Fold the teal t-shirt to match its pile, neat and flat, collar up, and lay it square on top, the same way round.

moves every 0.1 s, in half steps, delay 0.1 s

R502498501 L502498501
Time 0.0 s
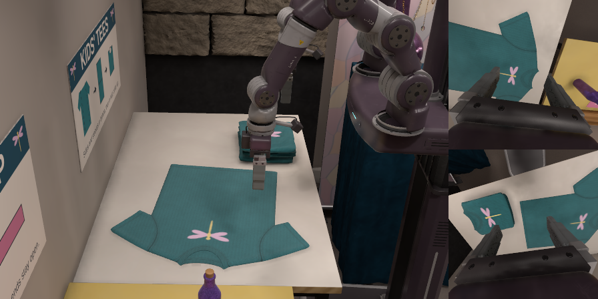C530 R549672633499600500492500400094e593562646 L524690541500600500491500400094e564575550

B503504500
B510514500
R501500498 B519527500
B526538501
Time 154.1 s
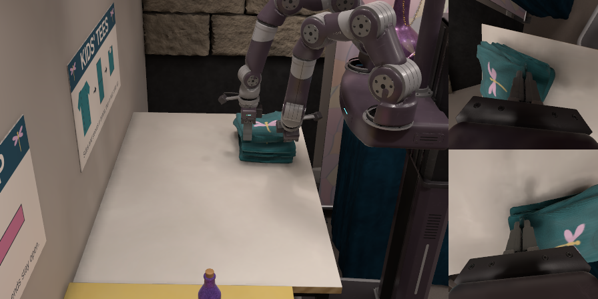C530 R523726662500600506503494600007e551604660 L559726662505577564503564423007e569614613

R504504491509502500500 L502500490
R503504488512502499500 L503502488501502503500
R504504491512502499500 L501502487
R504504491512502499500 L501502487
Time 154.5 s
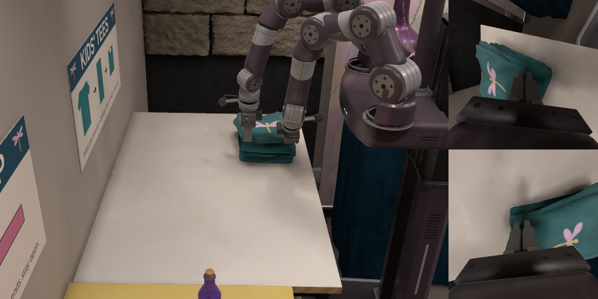C530 R523727660501599515504485599007e551606655 L559727660505577564501564423007e568615611

R502506490513502499500 L501502487500502500500
R503506488513502499500 L501502487
R503506488513502499500 L503502488499502502500
R504506491513502499500 L503504488
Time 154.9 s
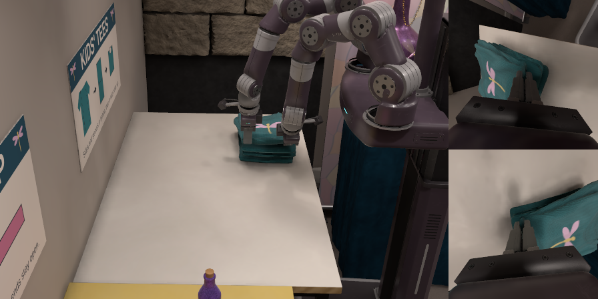C530 R523727659501597524506476597008e552607651 L559727658506577564500564423007e567615611

R504506491512500499500 L503504488
R502506490512500499500 L502502490
R501506492511502500500 L502502490
R501506492509502500500 L502502490500502500500
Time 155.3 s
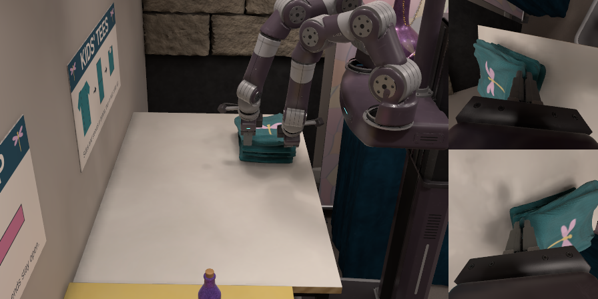C530 R523728657502594533506467594007e552610646 L560728657505577564500564423007e567616610

R502506495507500499500 L501502492
hold
hold
hold
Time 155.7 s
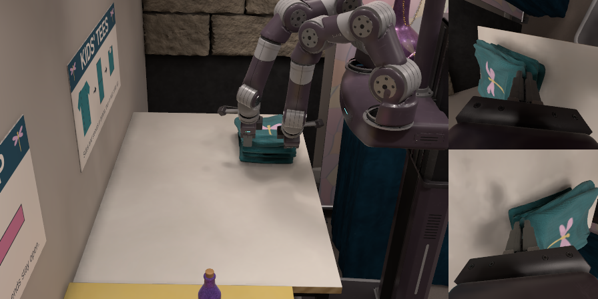C530 R524728656503593538506462592008e552612644 L560728656506576564499565424007e566616609

hold
R503500497 L502498496
R503496497500500500506 L502492496499500502507
R502494496 L502490496
R502494496498500499507 L502492495498500499514
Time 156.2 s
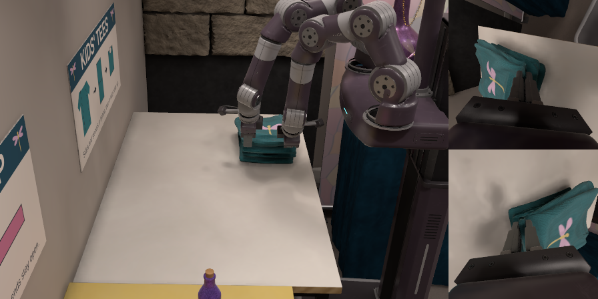C530 R524727656503592538506462592014e553612643 L559727655505576564498564424014e567615608

R502492496 L502492495
R502492495500500500504 L502492496500500500504
R502488490 L501490492
R501482487 L501486483
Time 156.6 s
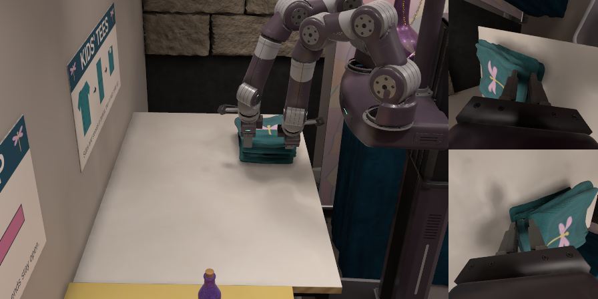C530 R524726655503593538506462592025e553611643 L560726654506577564499564423025e567614608

R499476482 L500482476
R500474480500500500503 L498480475500500500503
R500476480 L500482476
R500478480 L501484478
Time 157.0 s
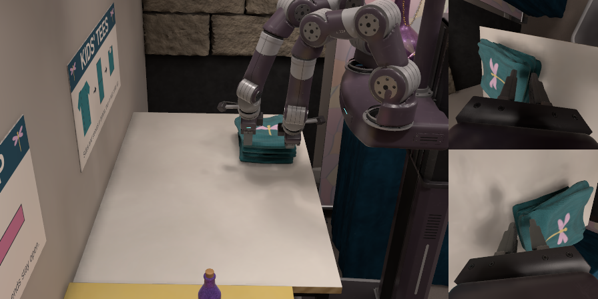C530 R523721651503593538506462592028e554607641 L559722649506577564499564423028e566610605

R502478481 L499484478
R500476480 L500484476
R500472480 L499478473
R500470480500502500504 L500474471500500500504
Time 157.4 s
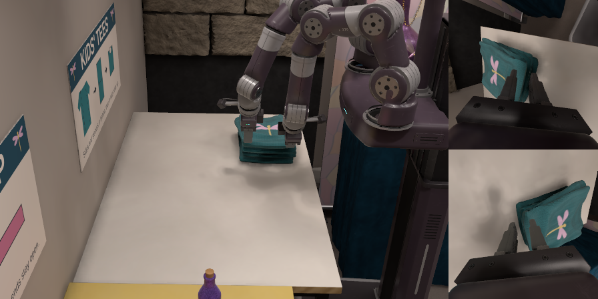C530 R523717647503593538506462592028e556604639 L559719644506577564499564423028e566606601

R499466482497502501500 L500470471495500502500
R498464486493504501503 L499470469492502503503
R495462487492506503500 L497466468489502504500
R491462487492506503500 L496464470488502503500
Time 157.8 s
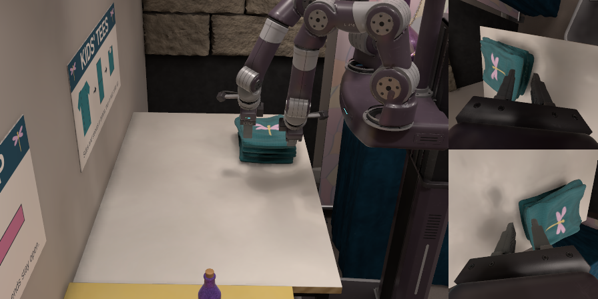C530 R522709644503594534509465593035e558599639 L558713638505579561497561421035e567600596

R490462489493504501500 L497462472488504501500
R488462492493504501504 L496460474490504502504
R487464494493504501500 L496460476490502502500
R486466496495504502500 L497462477490502502500
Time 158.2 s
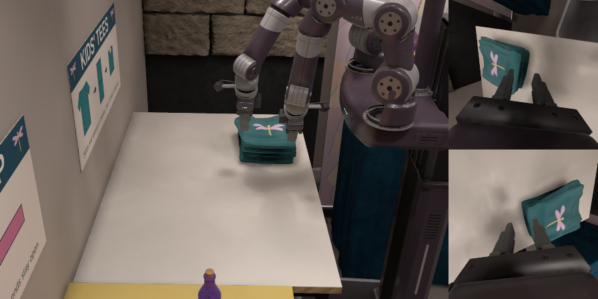C530 R519701641502596529512471595039e560593640 L557704632504583555495555417039e569590592

R488468497495504502500 L497468481490502502500
R490474498 L498472486493502501500
R496484500497502501500 L499484493
hold
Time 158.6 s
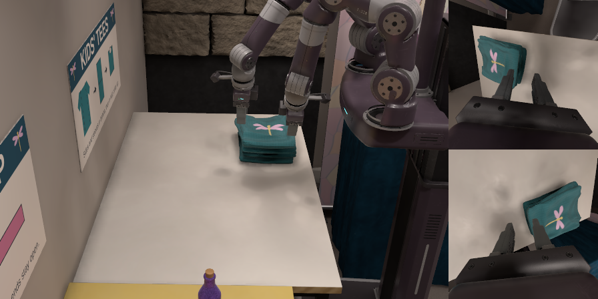C530 R517696641502596526515474595039e561590642 L556698628504586550493550414039e572582589

hold
L503498499
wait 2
R502500501 L504500502
hold
